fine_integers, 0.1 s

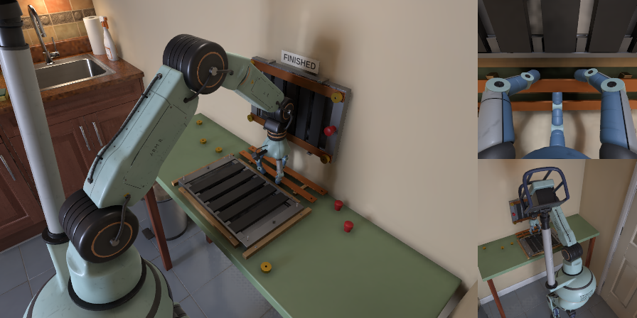R 531 52 20, 2 0 -100, 50 87 1, 49, tips 0 -40 146, 34 19 147, -16 9 147. Base. Camera -67 -503 677, 50 63 -59, 78 -63 -2
53139,5227,2043,8035,30133,130,4861,0,-3967,14606,3429,1926,14683,-1558,886,14742,0,0,0

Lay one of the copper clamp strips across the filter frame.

53039,5237,3143,8037,30131,116,3410,0,-3695,14580,2868,1959,14624,-699,434,14377,10,3,0
